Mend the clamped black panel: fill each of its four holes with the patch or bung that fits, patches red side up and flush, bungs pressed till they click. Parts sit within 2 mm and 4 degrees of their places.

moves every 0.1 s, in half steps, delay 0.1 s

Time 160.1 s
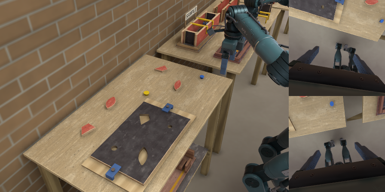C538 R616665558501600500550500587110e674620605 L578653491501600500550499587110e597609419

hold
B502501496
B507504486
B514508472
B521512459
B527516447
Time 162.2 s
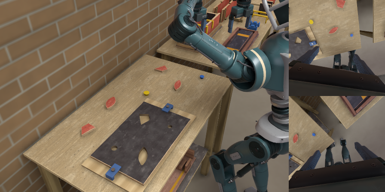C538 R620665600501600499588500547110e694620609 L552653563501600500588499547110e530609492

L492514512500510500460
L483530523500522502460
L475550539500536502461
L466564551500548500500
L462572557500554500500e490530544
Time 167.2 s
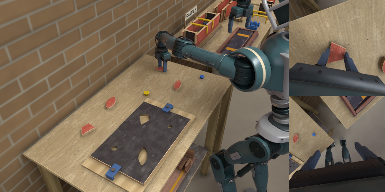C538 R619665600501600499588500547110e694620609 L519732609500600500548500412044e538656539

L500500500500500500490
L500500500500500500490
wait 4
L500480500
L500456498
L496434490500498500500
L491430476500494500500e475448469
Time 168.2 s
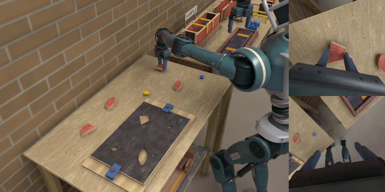C538 R620665600501600499588500547110e694620609 L518721608500600500549500413044e536651537

L478452443500484500500
L469482415500474498500
L464498401500470498500
L464504401498470500500
L466504403498472500500
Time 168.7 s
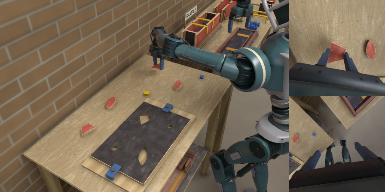C538 R619665600501600499588500548110e694620609 L510717586500600500567501426044e522643514

L464506401498472498500e471494409
L462506399500470498500e477494407
L464504403500470500500
L464504403500470500500
L464506401498472500500
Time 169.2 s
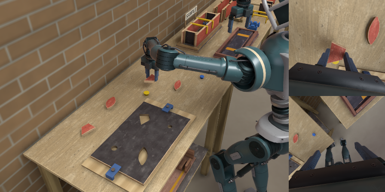C538 R620665600500600499588500547110e694620609 L500718559500600501585501448044e516643488

L466506401498472500500
L466504403500470500500
L464504401500470498500
L464504401500472498500
L464504403498472500500
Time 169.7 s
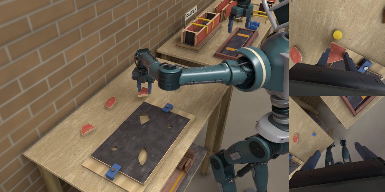C538 R619665600500600499588500547110e694620609 L490719529500600501597500476044e519650463

L464506403498470500500
L464504403500470500500
L463504405500472500500
L465504409500474500500
L471504421498476500500
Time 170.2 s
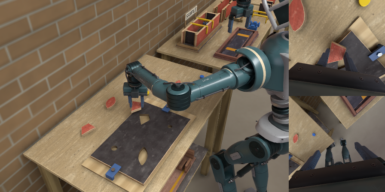C538 R619665600500600499588500547110e694620609 L481720505500600501600500501044e526657446

L478504441498482500500
L485502465500490500500
L495500484500496500500
hold
L500500500
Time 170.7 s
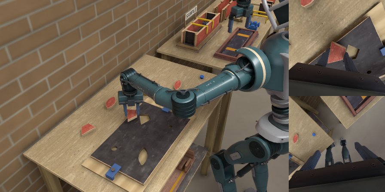C538 R619665600501600499588500547110e694620609 L477720496500600500600500510044e529659442

hold
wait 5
L520502501500498500500
L542502500500496500500
L558504500500496500500
L564506500500496500500e525520471
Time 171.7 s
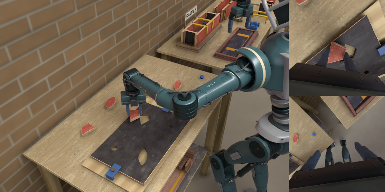C538 R620665600501600499588500547110e694620609 L485721496500600500599500512044e532661438

L548512502500496500500
L528518501
L512520500
L502518500
L500518498
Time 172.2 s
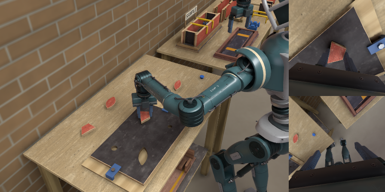C538 R619665600501600499588500547110e694620609 L492725496500600500599500514044e535663435

L500520500
L502526500
L502532498
L502532498
hold
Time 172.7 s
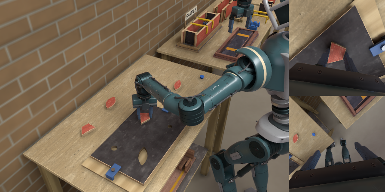C538 R620665600500600499588500547110e694620609 L492726496498600500599502514044e534662435

hold
L502516498
L502504498500500496510
L502502498500500498507
hold
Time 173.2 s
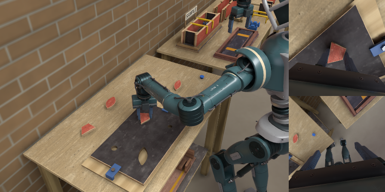C538 R619665600501600499588500547110e694620609 L492727496500600500599500514053e534662435

hold
L500500500
L500490500
L500482500
L500484500
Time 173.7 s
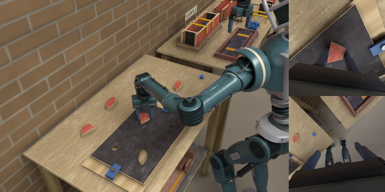C538 R619665600501600499588500547110e694620609 L493725496500600500599500514051e535662435

hold
L500498500
L500500500500500500475
hold
hold
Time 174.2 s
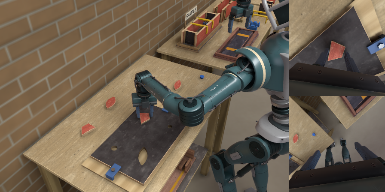C538 R619665600501600499588500547110e694620609 L492724496500600500599500514046e535662435

L500500500
hold
hold
L500502500
L500510500
L500518500
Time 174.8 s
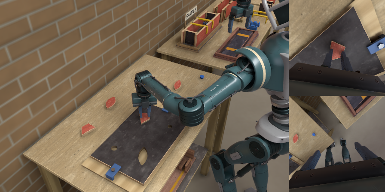C538 R619665600501600499588500547110e694620609 L492724496500600500599500514026e535662435

L500522500e500508502
L500532500
L498542500
L500552500
L500558500
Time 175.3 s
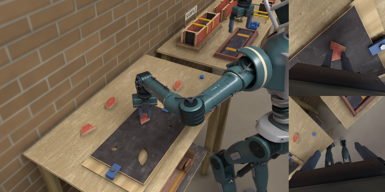C538 R620665600500600499588500548110e694620609 L492726496498600500599502514026e534662435

L500556500
L500556500
L492508502500500498500
hold
hold
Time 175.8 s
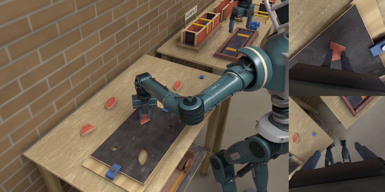C538 R619665600501600499588500547110e694620609 L491727496500600499599500514026e534662436

R502498500
hold
hold
L500496500
L500480502502500500528
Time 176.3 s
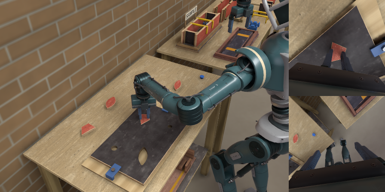C538 R620665600500600499588500547110e694620609 L492727496500600499599500514026e534662436

L501458518
L502442542502500500500
L503454568
L505480588
L506496598
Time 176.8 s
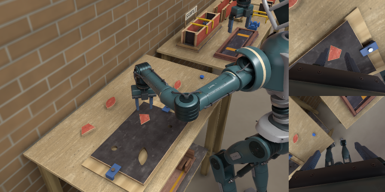C538 R620665600501600499588500547110e694620609 L492716508500600500599500514054e527657444

L506500598
L506498598
L506498598e471464587
L505498592
L503498582
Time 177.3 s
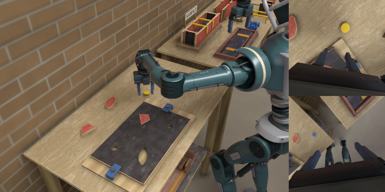C538 R619665600501600499588500548110e694620609 L494716535500600500599500513054e518648467

L506502562
L502500542
L501500524
hold
hold
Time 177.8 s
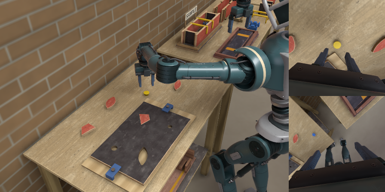C538 R619665600501600499588500547110e694620609 L495716548500600500599500514054e516646477

hold
hold
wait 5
L498518504
L498538506
L498552508
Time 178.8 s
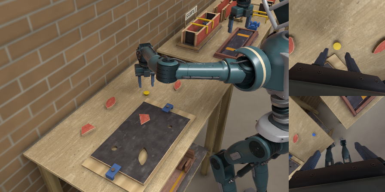C538 R619665600501600499588500547110e694620609 L494722548500600500599500513054e516647479

L498554506e499504518
L500544504e499502514
L500530502
L500516500
hold
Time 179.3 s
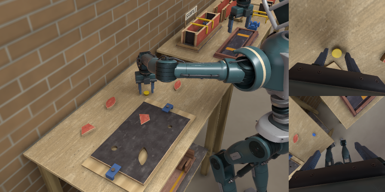C538 R619665600501600499588500548110e694620609 L494730549500600500599500513054e516649482

L500500500
hold
L500500500500500500460
L500500500500500500460
L500500500500500500460
L500500500500500500460
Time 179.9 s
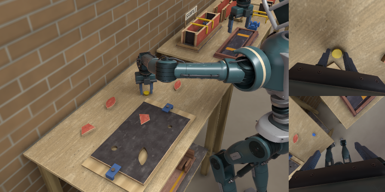C538 R619665600501600499588500547110e694620609 L494730549500600500599500513033e516649482

L500500500500500500467
hold
hold
hold
L500478500
L500454498
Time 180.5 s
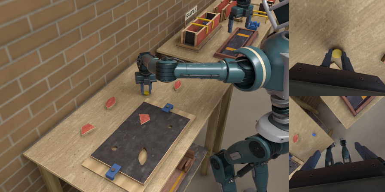C538 R619665600501600499588500547110e694620609 L494729549500600500599500513029e516648482

L497434486
L489432466
L476456437
L467486411
L464502399
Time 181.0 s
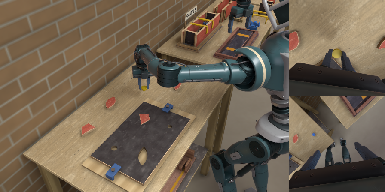C538 R619665600500600499588500547110e694620609 L489716536500600501599500514029e518649467

L464504399
L464506399
L462506397
L462506397
L464506397
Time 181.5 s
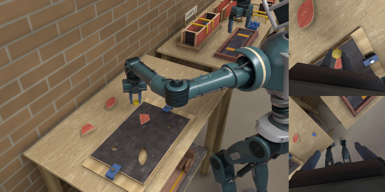C538 R619665600500600499588500547110e694620609 L478717505500600501599500513029e525655448

L462506399e530524455
L462506399e525524463
L464504399e523520469
L464504397e521518475
L462504399
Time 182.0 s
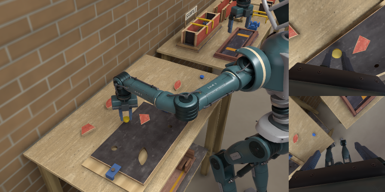C538 R619665600500600499588500548110e694620609 L469718479500600501599500514029e532661438

L462506401
L463506405
L469504417
L478502439
L485502461
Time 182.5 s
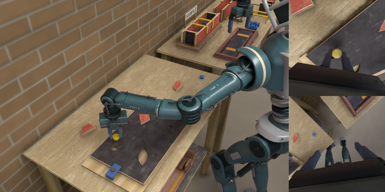C538 R619665600501600499588500547110e694620609 L461719455500600500599500514029e533662437

L493500482
hold
hold
hold
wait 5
L499508486
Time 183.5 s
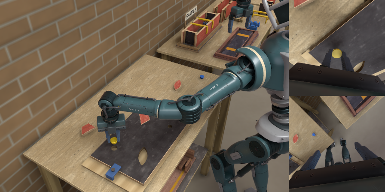C538 R619665600501600499588500547110e694620609 L460719453500600500599500514029e533661437

L499516476
L501520480
L500520492
L500518498
L498516502
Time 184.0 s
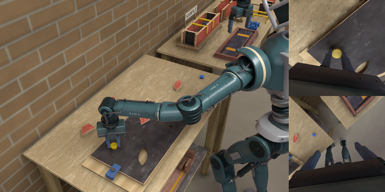C538 R619665600501600499588500547110e694620609 L460724449500600500599500514029e533662437

L498516500
L500518500
L500520500
L500520500
hold
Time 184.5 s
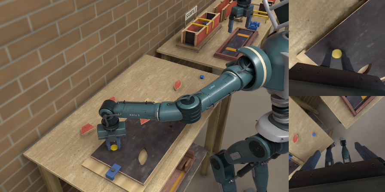C538 R620665600500600499588500548110e694620609 L460727449500600499599500513029e532661438

L500522500
hold
hold
L500512500
L500504500502500500510
L500504500502500500507
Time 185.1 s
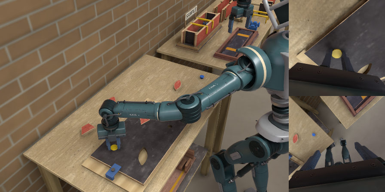C538 R620665600500600499588500547110e694620609 L460727449500600499599500513032e533662437

hold
hold
L498500500
L498492500
L500482498
L502484500
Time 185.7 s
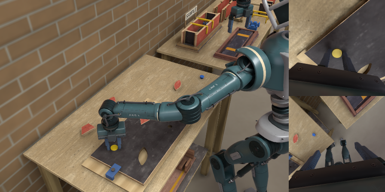C538 R619665600501600499588500547110e694620609 L459725449500600500599500513036e533661437

L500492500
hold
hold
L500500500500500500476
Le502510500
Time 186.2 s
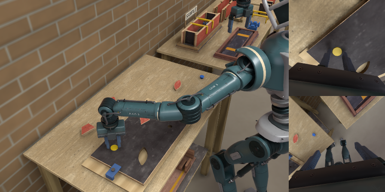C538 R619665600501600499588500547110e694620609 L460724449500600500599500513036e533661437

hold
hold
hold
hold
L500502502
L500510500
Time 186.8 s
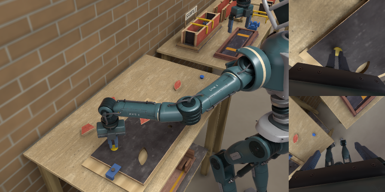C538 R619665600500600499588500547110e694620609 L460724449500600500599500513012e533663437

L500518500
L500524500
L500524500
L500534500
L500540500
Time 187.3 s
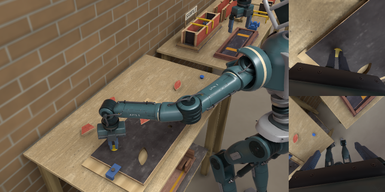C538 R620665600500600499588500548110e694620609 L460726449499600500599501513012e532662438

L500542498
hold
hold
hold
L500520500
L502496502
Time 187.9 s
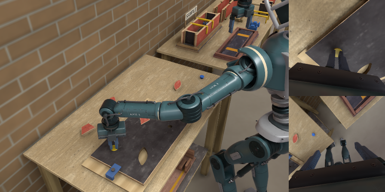C538 R621665600500600499588500547110e694620609 L460726449499600499599501513012e532662438

L513462517
L531434533502500500535
L552446554
L563480572
L569498581e527516477
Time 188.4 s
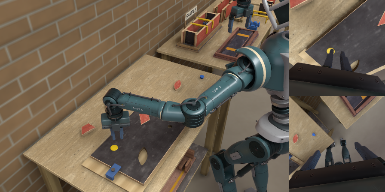C538 R620665600500600499588500547110e694620609 L468716458500600500599500513031e538663431

L575500583e519516485
L575500583e512510490
L573502585e504506498
L573502585
L575500585
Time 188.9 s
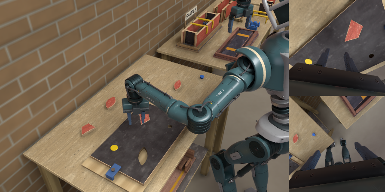C538 R619665600501600499588500547110e694620609 L487716481499600500599501514047e541666429

L573500583
L573500583e477492521
L573502585e471492529
L573500585500500500500e465484537
L573500583e460476545
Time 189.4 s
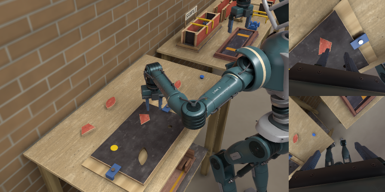C538 R619665600501600499588500547110e694620609 L509716506499600500599501514047e534662436

L573500583e456470556
L571500581
L571500583
L571500585
L571500583
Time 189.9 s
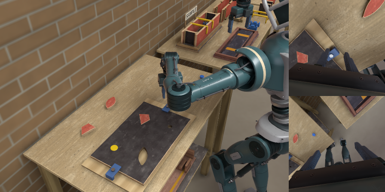C538 R619665600501600499588500547110e694620609 L527716527499600500599501513047e521653456

L571500583e470456609
L571500583
L571498583
L571500583
L571498585500500500500
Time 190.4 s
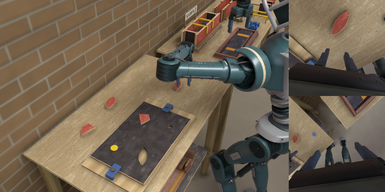C538 R619665600501600499588500547110e694620609 L549716552500600500599500513047e516643487

L571498585e518478619
L571500583e528482613
L569500583502500500500e534488605
L565500576e539492593
L558498568
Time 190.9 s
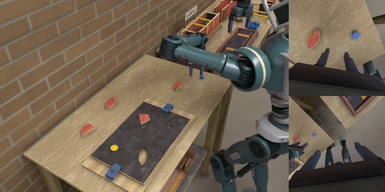C538 R619665600501600499588500547110e694620609 L567716573500600500599500513047e525638518

L542500550
L529500531
L513500515
hold
hold
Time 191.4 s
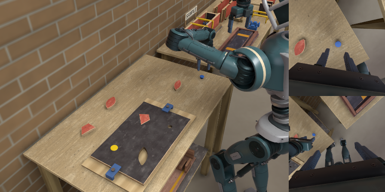C538 R619665600501600499588500547110e694620609 L575716583500600500599500513047e530639527

hold
hold
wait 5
L500518506
L499540514
L499554516
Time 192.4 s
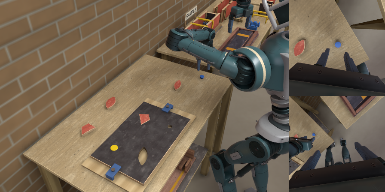C538 R619665600500600499588500547110e694620609 L575718584500600500599500514047e530641529

L502556512
L500548506
L500534502
L500516500
L500504500
